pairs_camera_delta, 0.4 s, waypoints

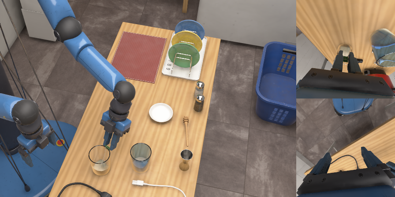R -361 179 1282, -2 62 78, 59 -62 51, 94. L -138 165 1378, -26 83 49, 82 46 -35, 20. Camera 1271, 2 -62 -78

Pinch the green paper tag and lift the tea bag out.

R: position x=+0 y=+0 z=+0 | L: position x=-8 y=-24 z=-53 rotation rx=+0.1 ry=-0.1 rz=+0.1 grip=-3
